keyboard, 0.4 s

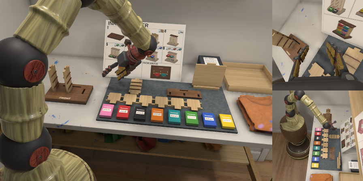R -101 578 946, -55 74 38, 80 34 49, 71. Base. Camera 662, 1 58 82, 100 -3 0

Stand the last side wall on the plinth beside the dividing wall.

> d60 f10 w19 k16 e15 l13
